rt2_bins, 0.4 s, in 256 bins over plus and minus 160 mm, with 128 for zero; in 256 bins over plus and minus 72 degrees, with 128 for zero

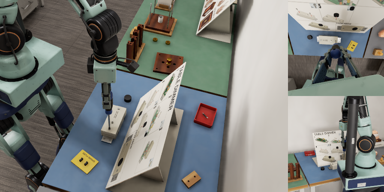R 386 32 1067, 0 -1 -100, 50 -87 0, 31. Base. Camera 710 -442 1750, -25 61 -76, 89 46 7

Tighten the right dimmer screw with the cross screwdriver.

0 128 131 128 128 128 46 255 128 128 128
